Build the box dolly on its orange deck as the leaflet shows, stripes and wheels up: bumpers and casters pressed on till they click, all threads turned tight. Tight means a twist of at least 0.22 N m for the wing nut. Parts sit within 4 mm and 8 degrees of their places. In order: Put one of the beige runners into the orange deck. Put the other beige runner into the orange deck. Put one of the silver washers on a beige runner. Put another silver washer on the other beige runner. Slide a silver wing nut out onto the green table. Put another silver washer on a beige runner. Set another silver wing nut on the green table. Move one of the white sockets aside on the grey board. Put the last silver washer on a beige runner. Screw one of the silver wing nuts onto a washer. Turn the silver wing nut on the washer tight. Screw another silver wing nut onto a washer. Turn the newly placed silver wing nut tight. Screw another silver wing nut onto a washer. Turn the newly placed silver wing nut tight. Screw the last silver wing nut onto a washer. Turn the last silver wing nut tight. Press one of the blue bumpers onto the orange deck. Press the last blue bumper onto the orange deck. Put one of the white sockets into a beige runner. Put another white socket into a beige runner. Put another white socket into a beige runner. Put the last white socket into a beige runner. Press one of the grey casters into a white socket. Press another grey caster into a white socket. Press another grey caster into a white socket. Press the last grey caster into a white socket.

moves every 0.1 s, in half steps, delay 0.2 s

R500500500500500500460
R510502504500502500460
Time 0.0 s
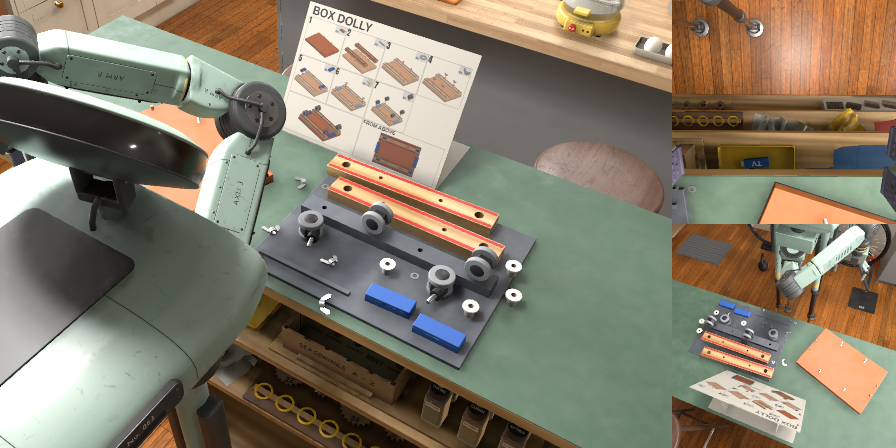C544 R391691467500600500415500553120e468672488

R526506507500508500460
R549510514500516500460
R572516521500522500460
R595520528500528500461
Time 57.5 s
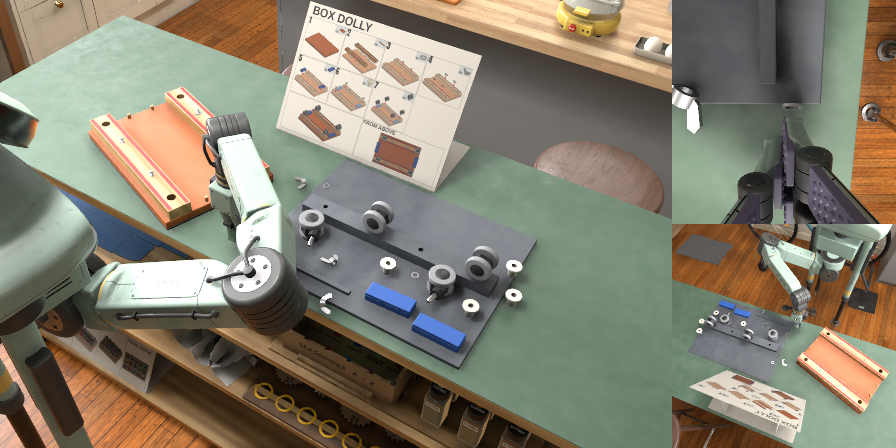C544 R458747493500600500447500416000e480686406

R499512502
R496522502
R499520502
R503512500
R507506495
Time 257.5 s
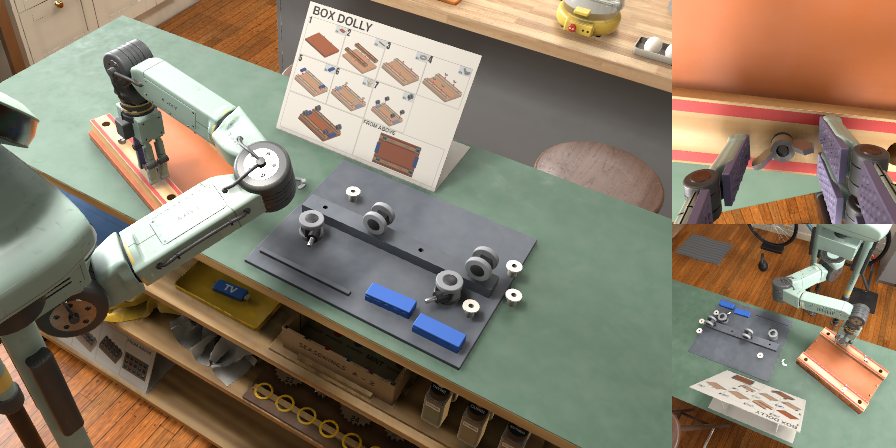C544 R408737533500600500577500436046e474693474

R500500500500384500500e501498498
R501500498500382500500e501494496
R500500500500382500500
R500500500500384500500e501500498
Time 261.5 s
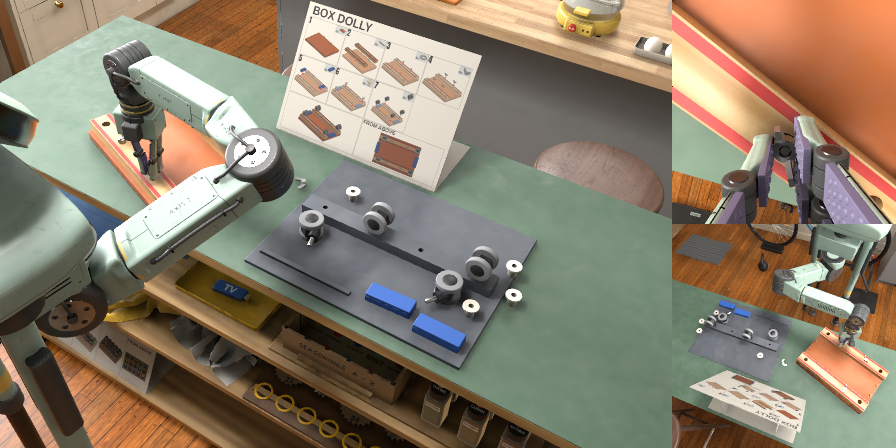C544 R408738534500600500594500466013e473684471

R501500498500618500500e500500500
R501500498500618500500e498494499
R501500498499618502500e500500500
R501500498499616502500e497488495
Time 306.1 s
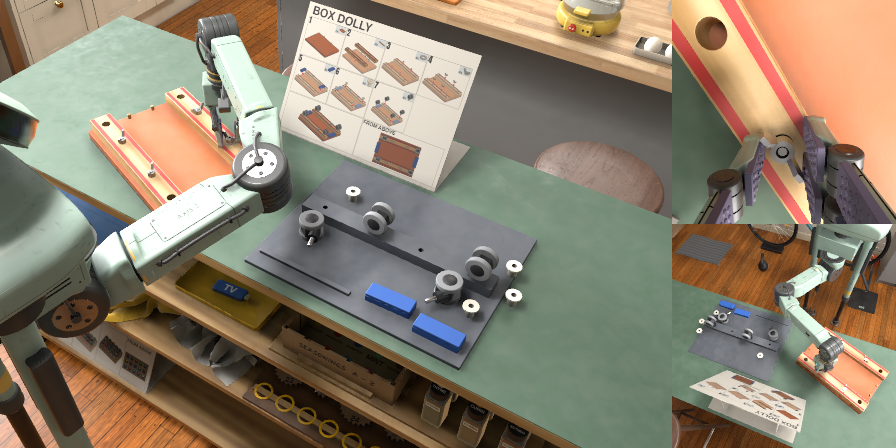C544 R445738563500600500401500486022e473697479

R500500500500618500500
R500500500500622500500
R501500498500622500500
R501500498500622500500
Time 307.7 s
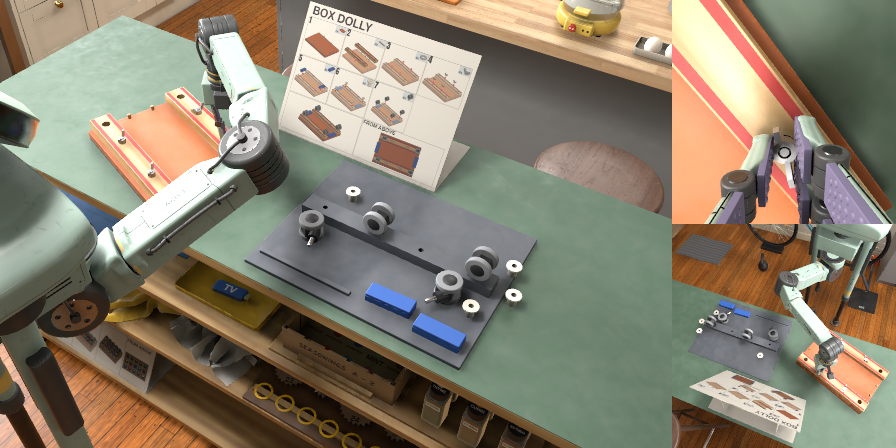C544 R446738563500600500599500489014e470684476

R500500497499618502500e502502501
R500500497499618502500e503504500
R500500497499622502500
R500500497497618500500e499502502
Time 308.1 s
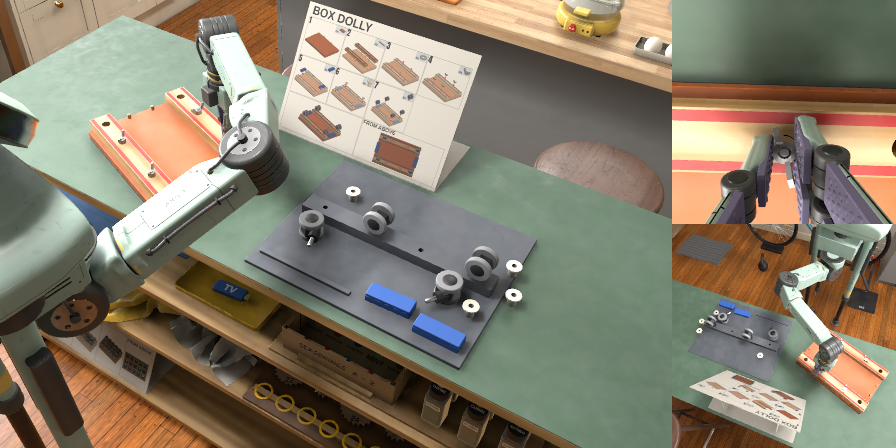C544 R446738563500600500553500415014e470684476

R498500499497620500500e502506501
R498500499499618502500
R498500499500620500500
R498500499499614502500
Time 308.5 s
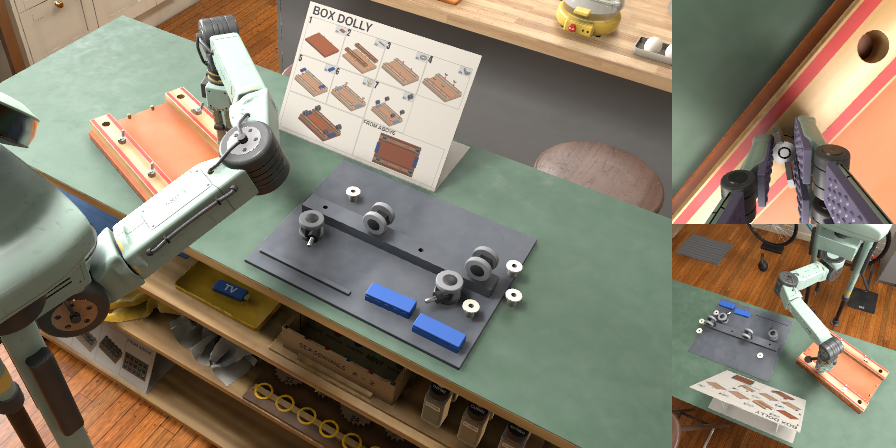C544 R446738563500600500468500405014e470684476

R498500499499570502500
hold
hold
R498500499500500500500
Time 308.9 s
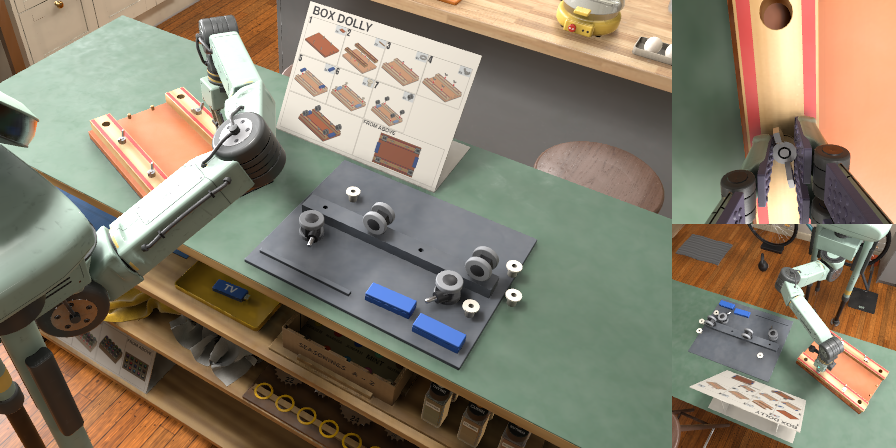C544 R446738562500600500417500445014e468679475

hold
hold
R498500499500500500513
hold
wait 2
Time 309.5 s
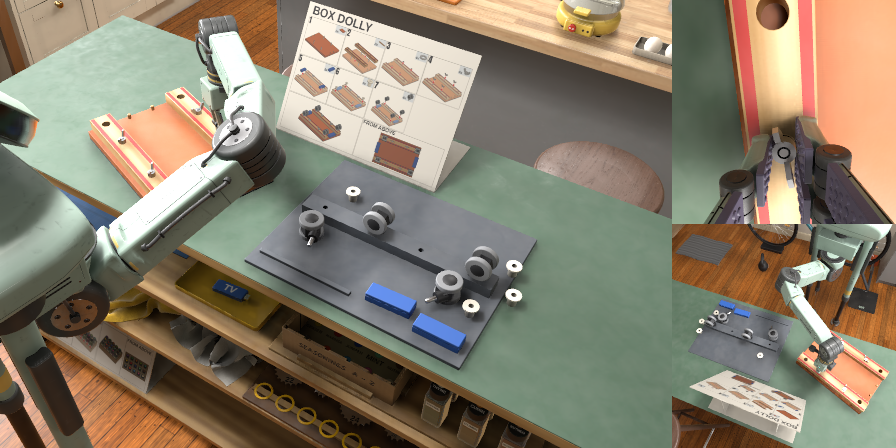C544 R446738562500600500417500445017e468679475

R502500501500492500519
R500500500500450500500
R500500500500406500500
R500500500500382500500
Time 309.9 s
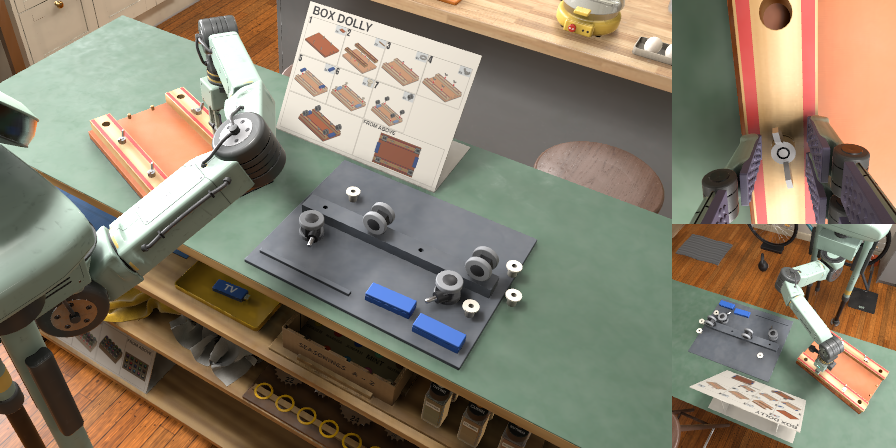C544 R446738562500600500420500440034e468679475

R500500500500380500500e509532508
R500500500500382500500
R500500500501380498500
R500500500501380498500
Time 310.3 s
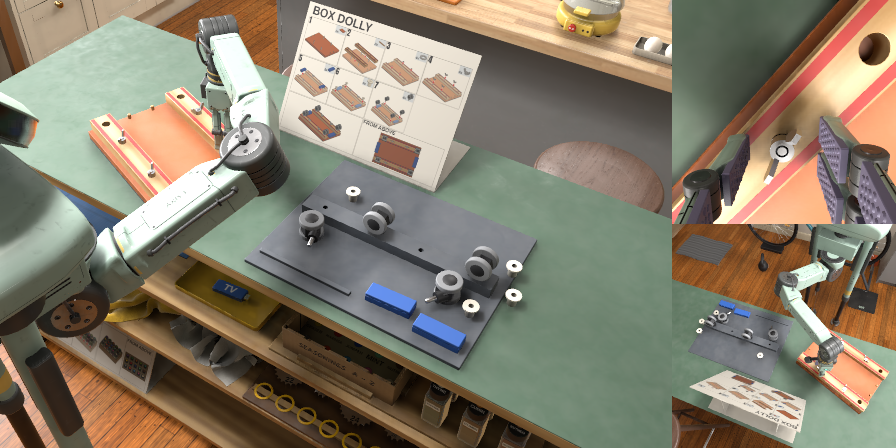C544 R445738562499600500493500400046e470685476

R500500500500378500500
R500500500500380500500
R500502500500382500500
R498500499500382500500
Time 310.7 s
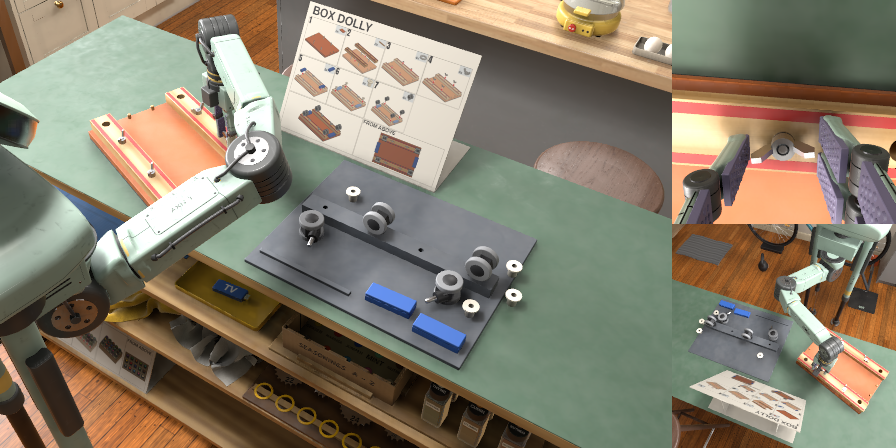C544 R446738562500600500575500434046e472690477

R500500500501382498500
R500500500501378498500
R500500500500378500500
R500500500500380500500e501502498
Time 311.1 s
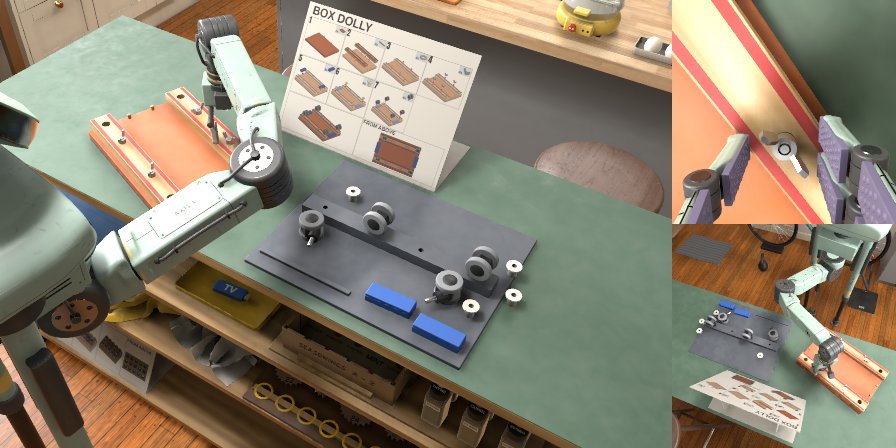C544 R446738562500600500599500516046e472693478

R501500498500382500500
R501500498500380500500e501502498
R500500500500380500500
R502500501500378500500e499500502
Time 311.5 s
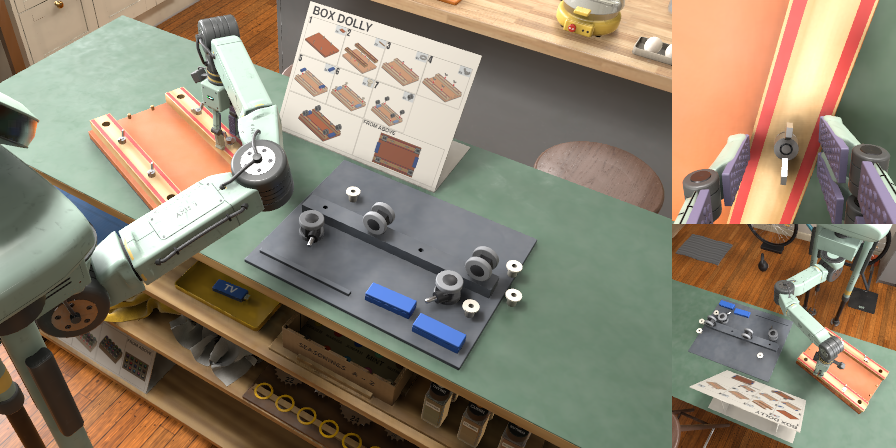C544 R446738562500600500549500587046e473695478

R499500502500380500500e497490500
R500500500501382498500
R500500500501380498500
R502502501500380500500
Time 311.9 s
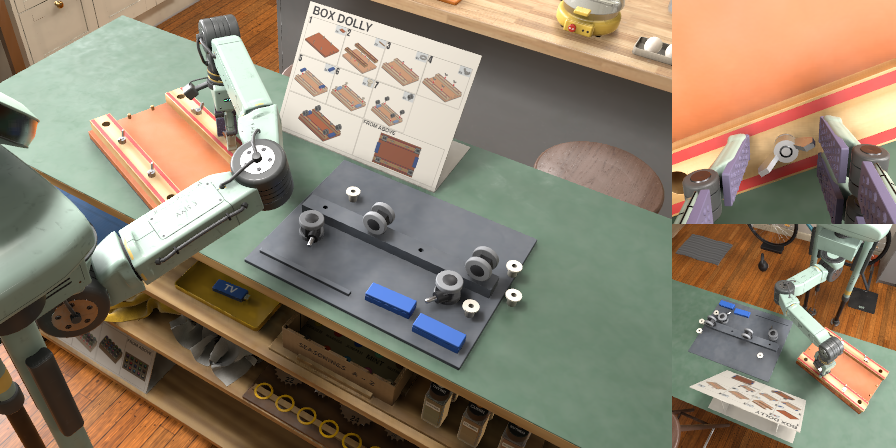C544 R446738562500600500462500593046e473695478

R499500502500382500460e497488500
R500500500500382500460
R501498498500390500460
R500502500500430500462
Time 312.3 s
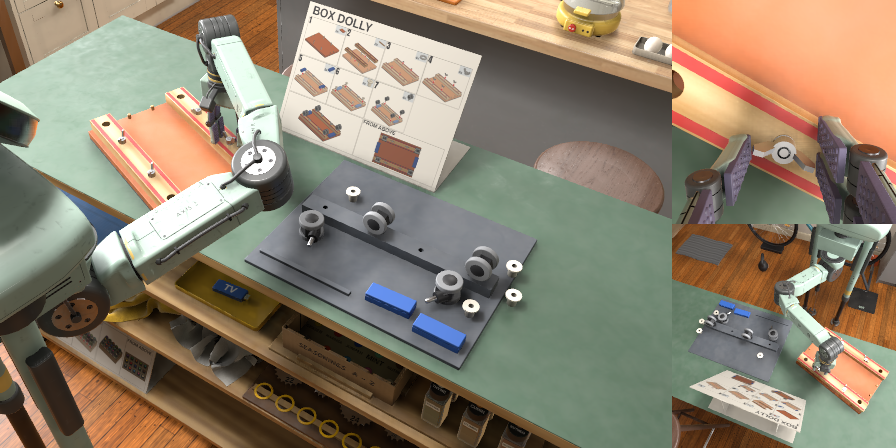C544 R446738562500600500404500527042e473695478

R502500501500482500500
R504500498500546500500
R501500498500596500500
R500500500498618499500
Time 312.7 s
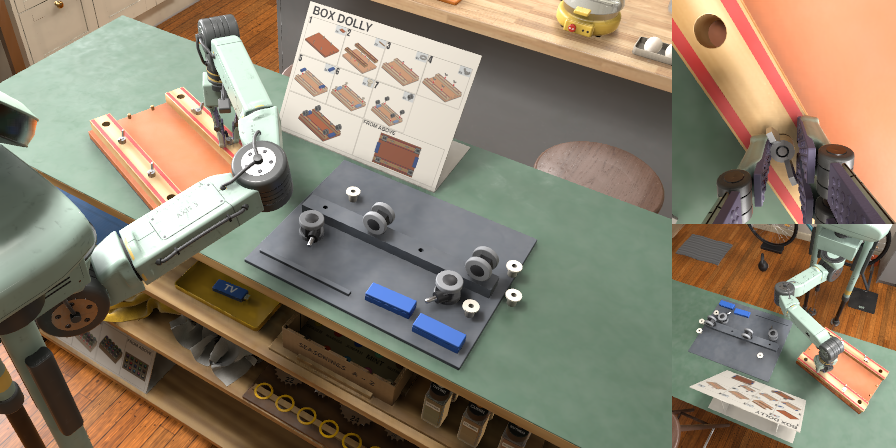C544 R446738563500600500400500492015e473696479

R501500498498620499500
R501500498500618500500
R501500498500622500500
R501500498500622500500e495472490
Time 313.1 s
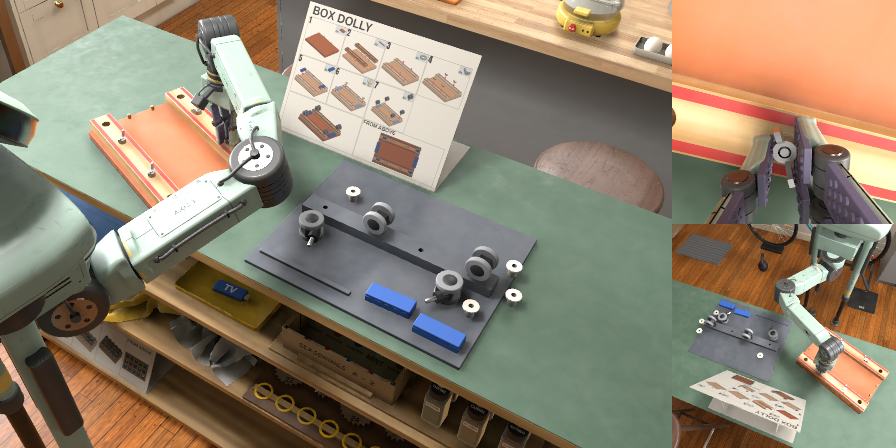C544 R446738562500600500428500569014e472693478

R501500498500620500500
R501500498500620500500
R501500498500620500500
R501500498500620500500
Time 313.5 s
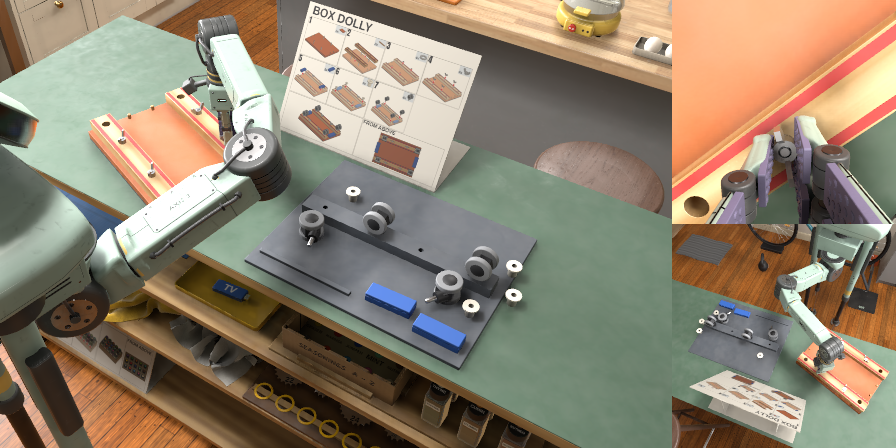C544 R446738562500600500511500599013e471688477

R501500498500618500500e498496499
R501500498500620500500
R501500498500620500500e497490497
R501500498500620500500e502502501
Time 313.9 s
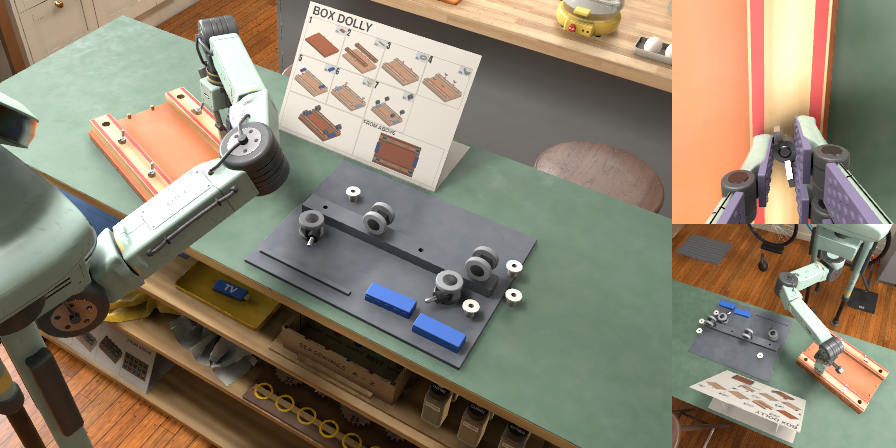C544 R445738562500600500578500562013e470685476

R501500498500620500500
R501500498499620502500e500500500
R501500498499622502500e503508503
R501500498497620500500
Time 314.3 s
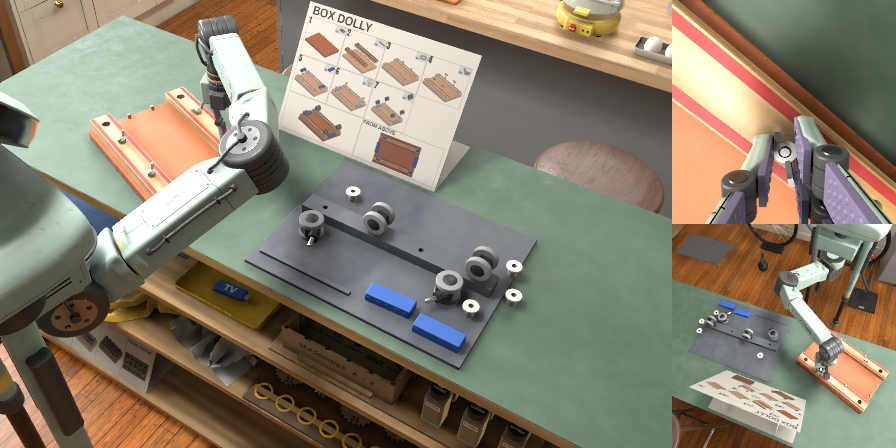C544 R445738563500600500595500468013e470684476

R500500497498618499500e502504501
R500500497498618499500
R500500497497618500500e497498500
R500500497499622502500e502506501
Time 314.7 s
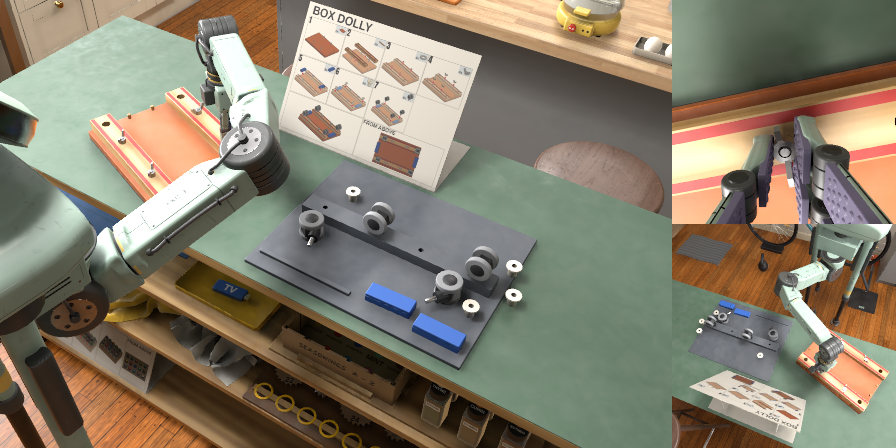C544 R445738563500600501534501406013e470684476

R500500497499620502500
R500500497499618502500
R500500497499614502500
R500500497499570502500e496492499
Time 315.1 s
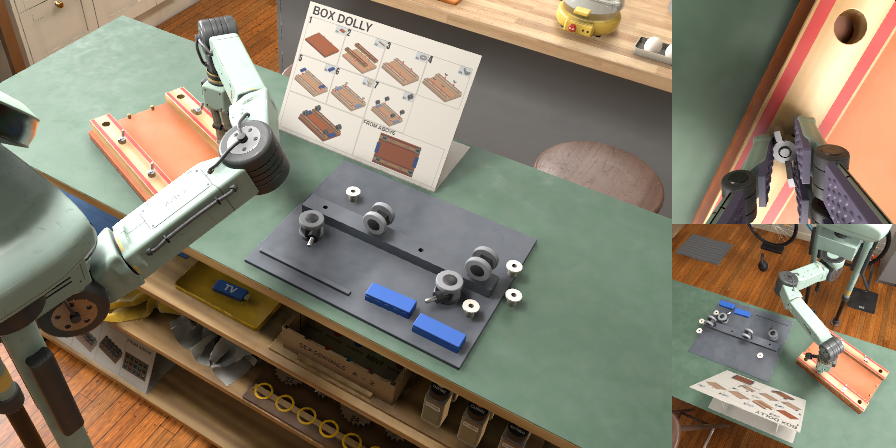C544 R446738563500600501457501410013e470684476

R500500497499524502500
hold
hold
R500500497499500502513
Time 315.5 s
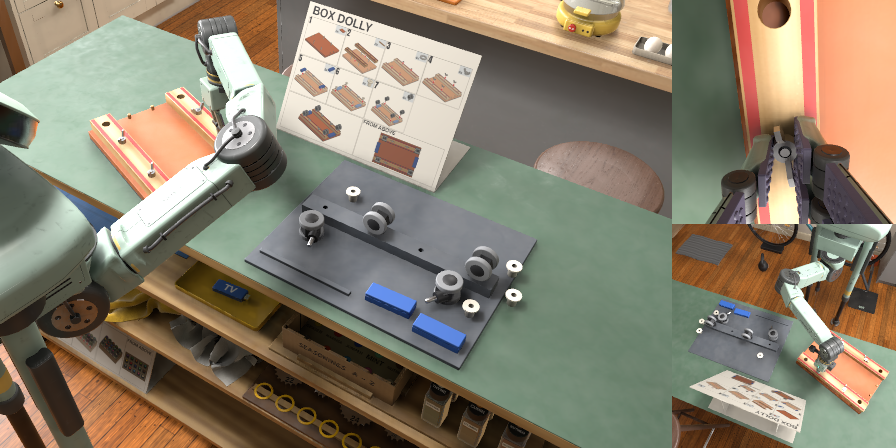C544 R446738563501600501417501445013e469681475

hold
hold
hold
hold
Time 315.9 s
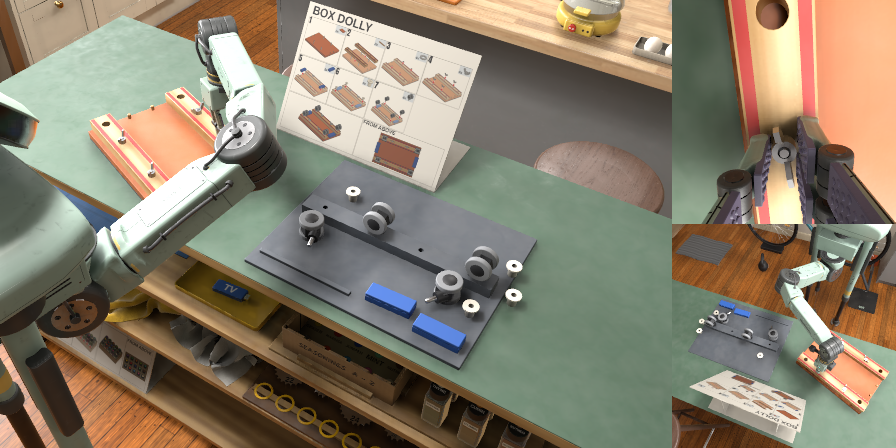C544 R446738562500600500416500445021e469681475

hold
R499500502500490500519
R499500502500450500500
R500500500500406500500
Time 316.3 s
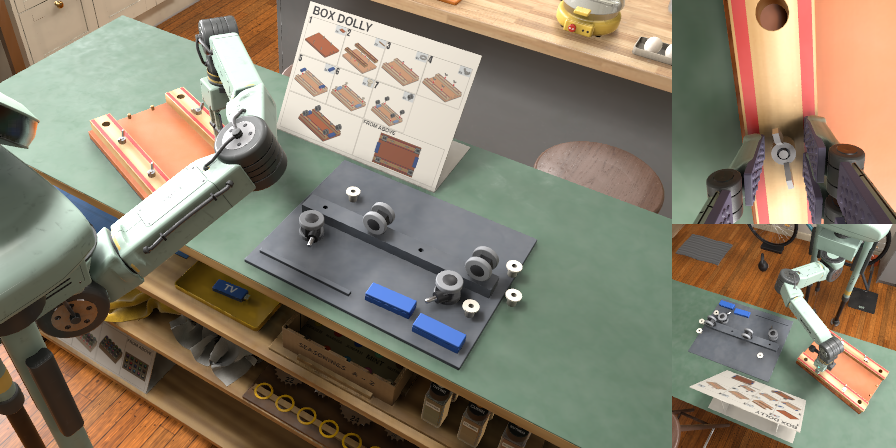C544 R446738562500600500417500444026e469681475

R500500500500384500500
R500500500500380500500
R500500500500380500500
R498500499500378500500
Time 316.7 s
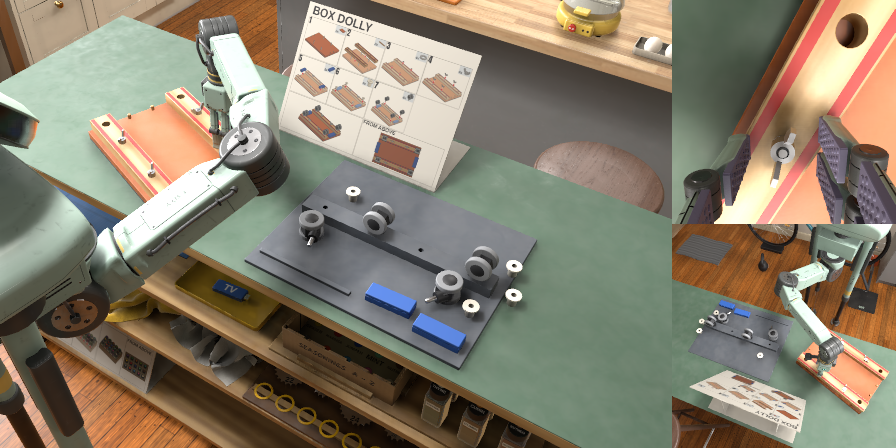C544 R446738562500600500471500404045e470685476

R498500499500382500500
R500500500500380500500
R500500500501380498500
R500500500500380500460
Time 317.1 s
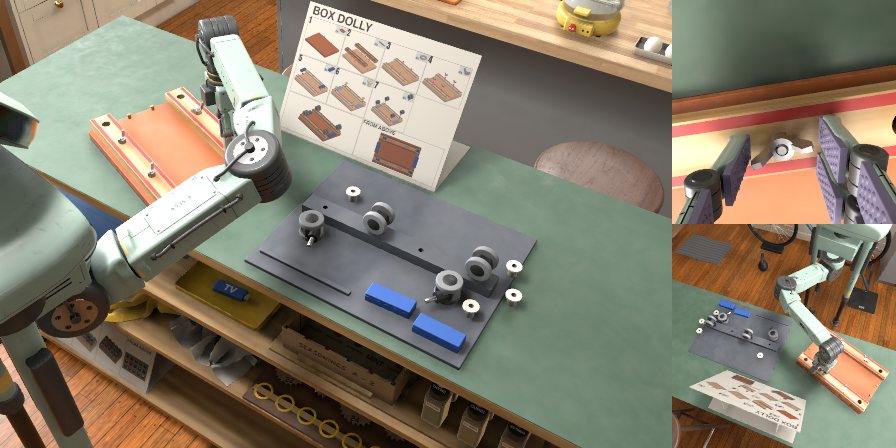C544 R445738562500600499548500412045e471689477

R500500500500380500460
R500500500500386500460
R500500500500430500460
R500500500500478500500
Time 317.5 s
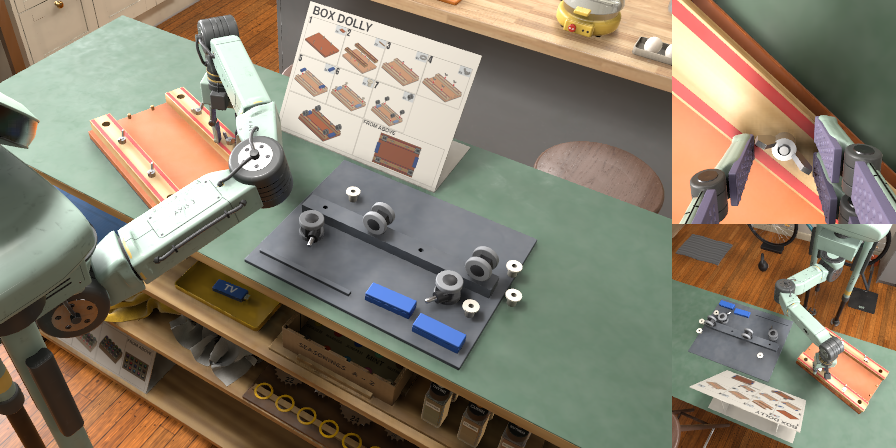C544 R445738562500600500600500493037e472693478

R497500500502528501500
R497500500500560500500e500498500
R500500500500574500500
R500500500500574500500
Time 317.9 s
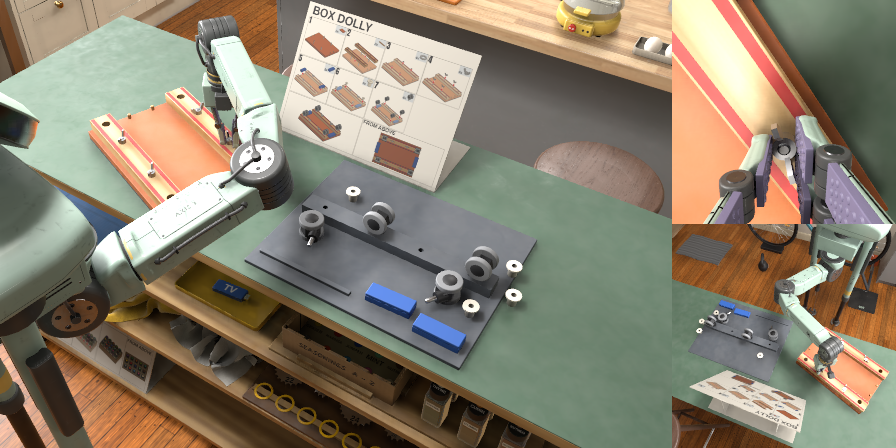C544 R446738562500600500600500505015e473694478

R500500500500570500500
R500500500500568500500
R500500500500566500500
R502500501500566500500
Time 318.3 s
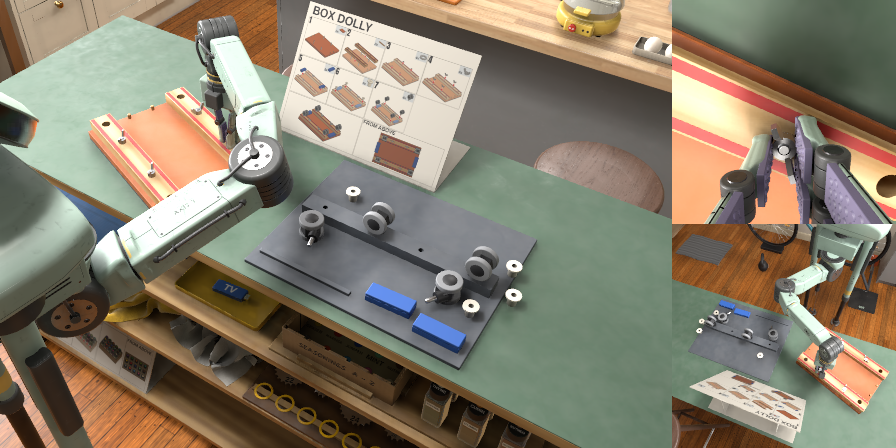C544 R445738562500600500585500448014e472693477

R502500501500566500500
R502500501498562499500
R503500500497542500500
hold
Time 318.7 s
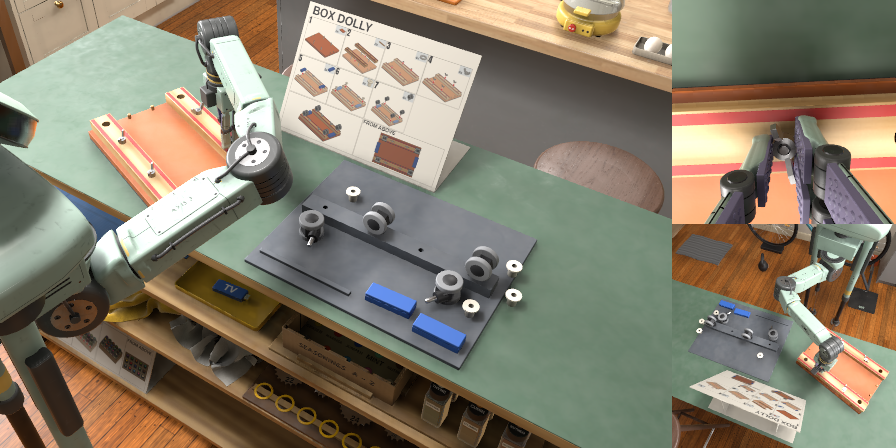C544 R445738562500600501552501414014e472690477

hold
R501500498498504499516
hold
hold
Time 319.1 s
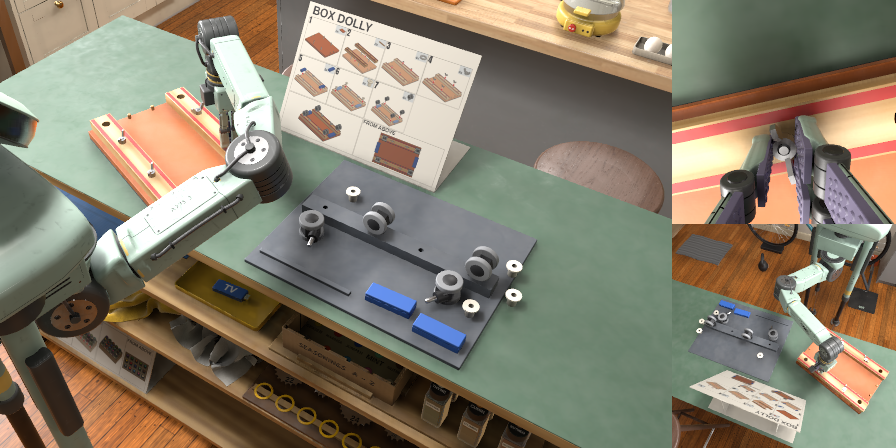C544 R445738562500600501542501409015e472689476

hold
R499496502
R500484500
R503468497500500500520
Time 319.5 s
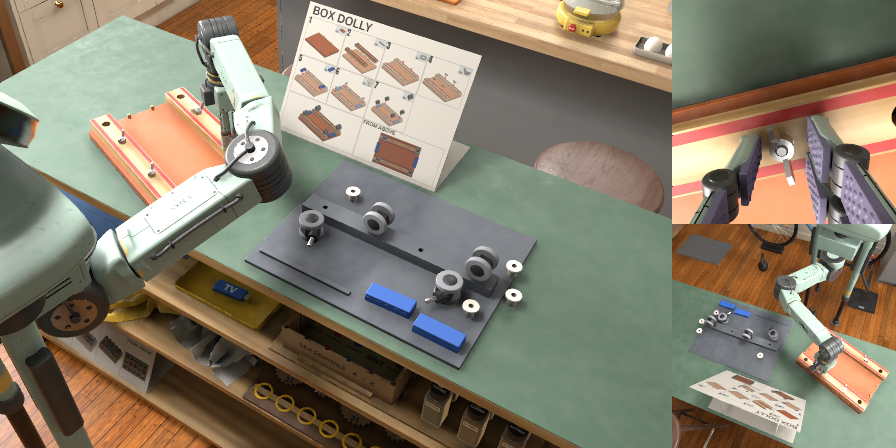C544 R446738562500600500540500408031e472689476

R509448481500504500500
R517434462500508500500
R532442433500514500500
R545462406499520502500
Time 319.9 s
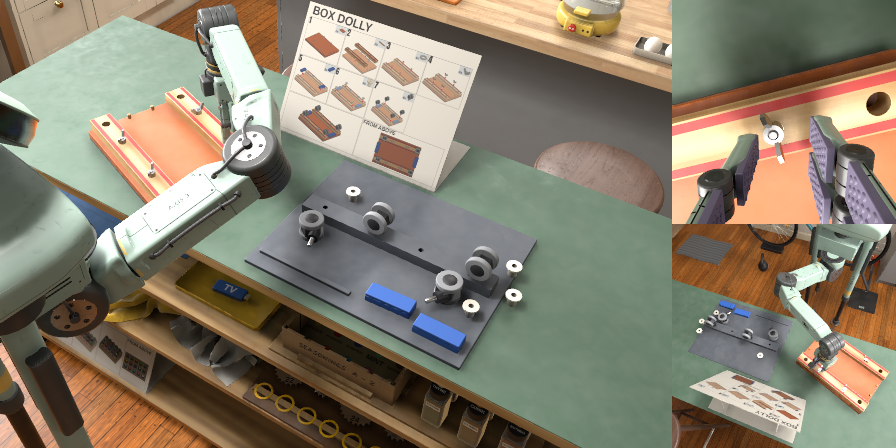C544 R447730560500600500538500408038e471686475

R552484392499522502500e541494392
R554494387499524502500e537500386
R552498386499524502500e528502383
R553498385497526500500e519502381
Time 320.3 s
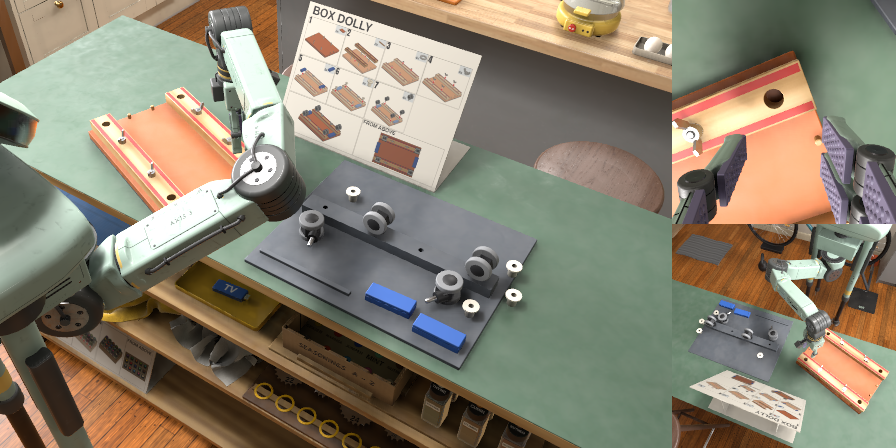C544 R456723539500600501524501403051e477681457

R555498386497526500500
R555498383499524502500
R553498385499524502500
R555498386497524500500
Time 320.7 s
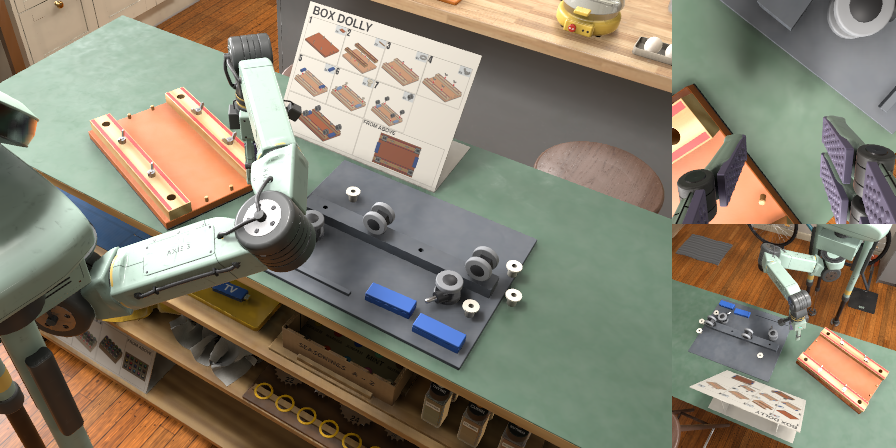C544 R468722514500600501505501400051e482681430

R555498386497524500500
R555498383499526502500e472520393
R553498385499526502500e468524400
R554498387497524500500e460516406
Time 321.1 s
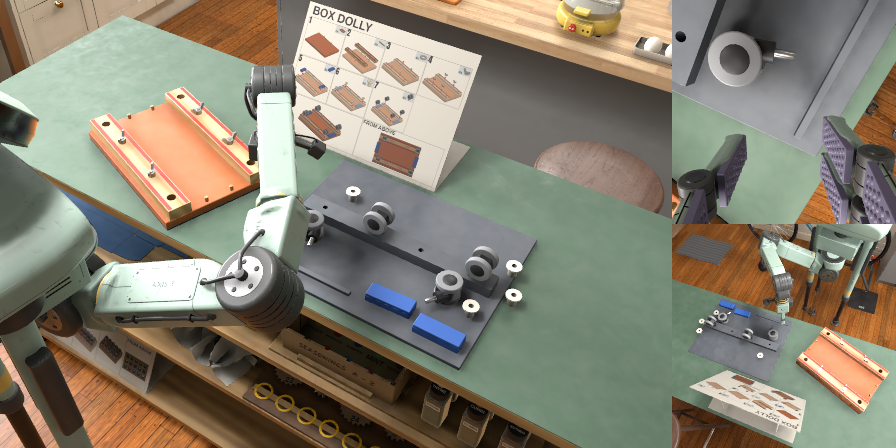C544 R479721489500600501487501401051e478683404

R551498393497522500500e443488413
R542498407498520499500e446486428
R532498430498516499500e461494450
R520500459500508500500
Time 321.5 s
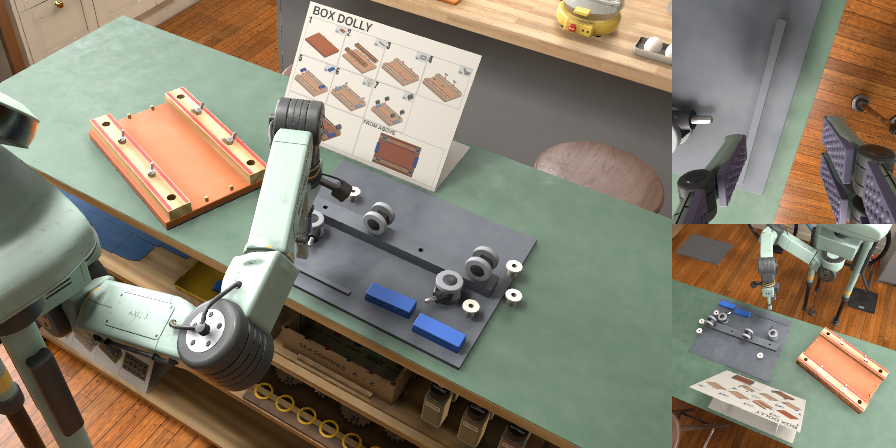C544 R490721465500600500470500405051e469686384

R510500482499504502500
R502500494
hold
hold
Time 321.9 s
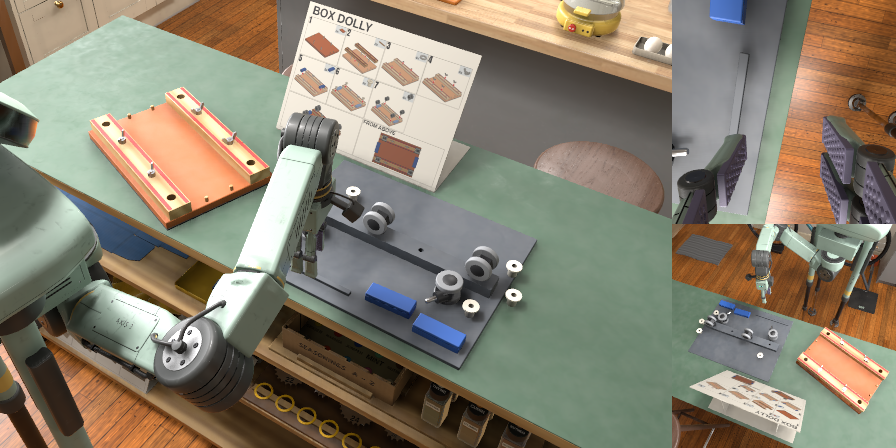C544 R494721457499600500464500407051e463685376

hold
B504499498
B515497490
B531493481
B544490473
B552489468
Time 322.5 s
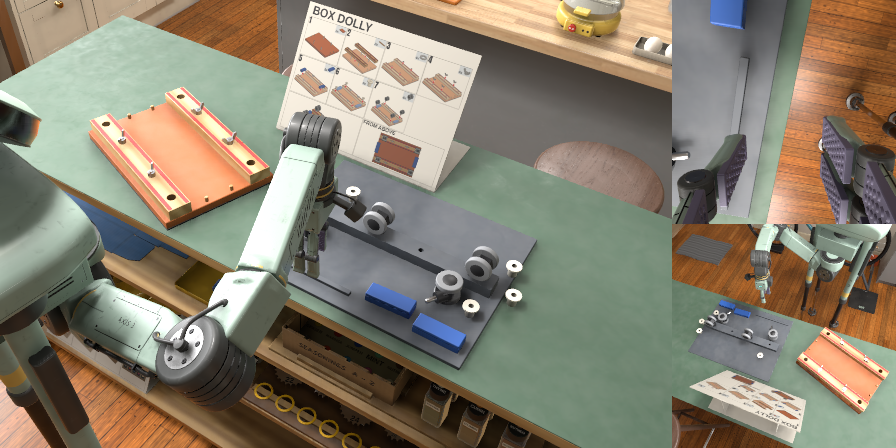C544 R496720457500600500463500407051e465685377

B551489468
B545490471
B535492477
B519496488
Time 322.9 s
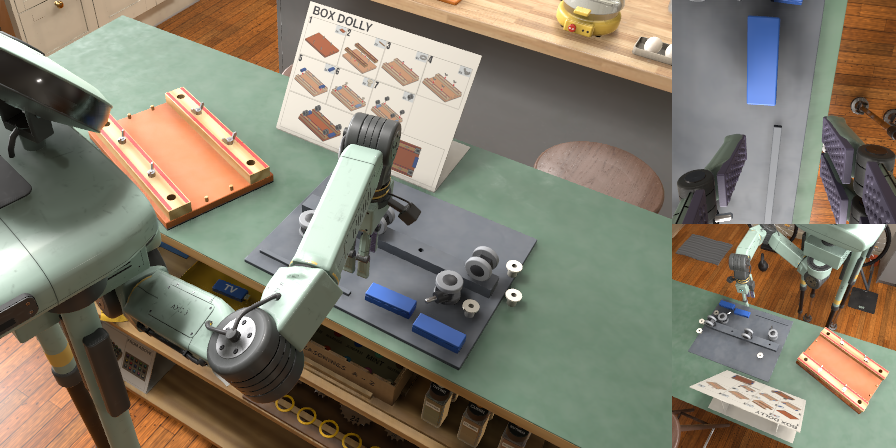C544 R519721458499600500455500411051e480685380

hold
hold
hold
hold
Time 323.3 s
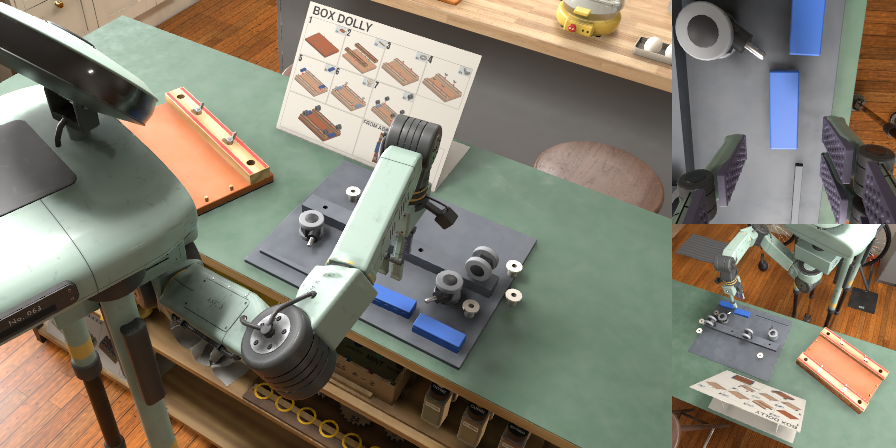C544 R530721457499600500451500413051e488685381

hold
hold
R500514500
R502534501
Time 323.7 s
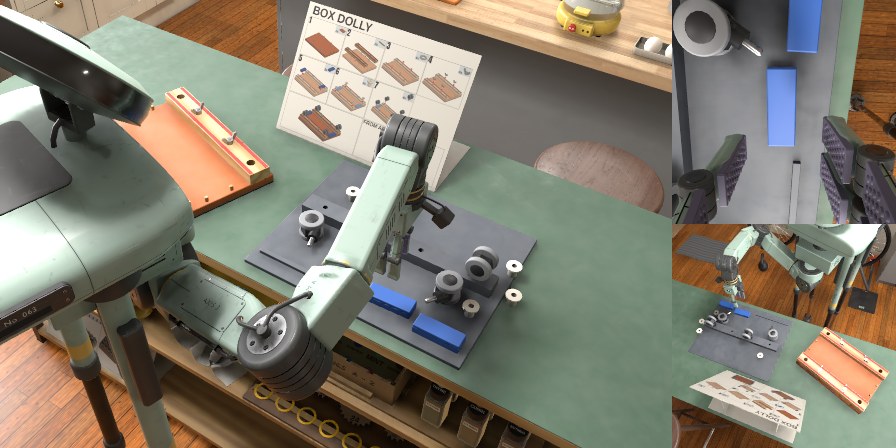C544 R529721457500600500451500413051e488685381

R503558500
R503572500
R500564500
R500542500
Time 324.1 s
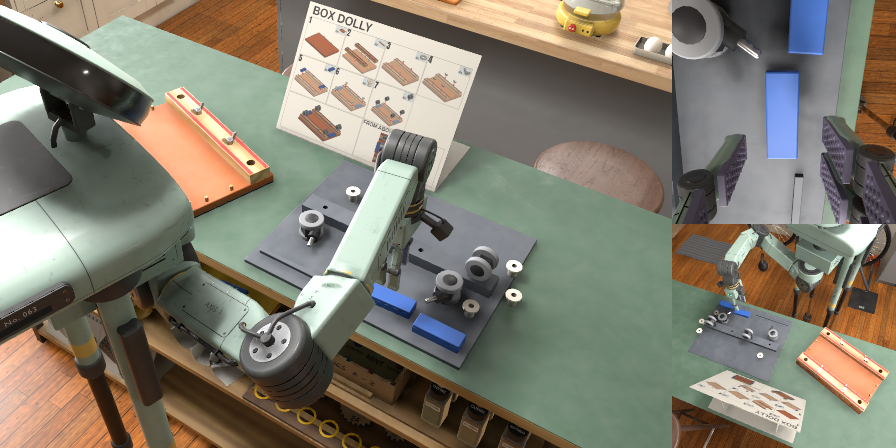C544 R530730457499600500451500413051e488688380

R500520500
hold
hold
hold
